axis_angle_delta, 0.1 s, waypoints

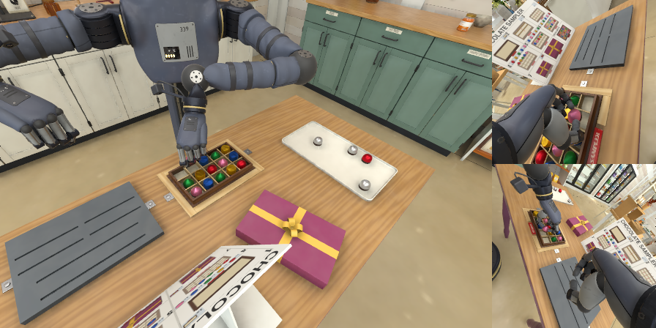R 500 -300 179, 0 0 -100, 50 87 0, 0, tips 17 35 107, 18 58 108, 7 43 74, -10 40 66, -21 39 60. L 476 -46 36, 0 0 -100, -92 39 0, 13, tips 17 -27 107, 18 -66 108, 7 -44 67, -10 -41 59, -22 -41 53. Base. Camera 966 -67 515, -64 26 -72, 33 94 4

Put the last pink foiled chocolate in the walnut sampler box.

right position: 0.0 0.0 0.0; rotation: -0.82 -0.45 0.35 0.3; gripper: 0.0; thumb: 0.0 0.0 0.0; index: 0.0 0.0 0.0; middle: 0.0 0.1 0.0; ring: 0.0 0.0 -0.1; little: 0.0 0.1 -0.1
left position: 0.0 0.1 -1.5; rotation: -0.10 -0.03 0.99 0.8; gripper: 0.0; thumb: 0.1 -0.3 -0.2; index: 0.1 0.4 -0.2; middle: 0.0 0.0 0.0; ring: 0.1 0.0 0.0; little: 0.1 0.1 0.0
base: 0.0 0.0 0.0
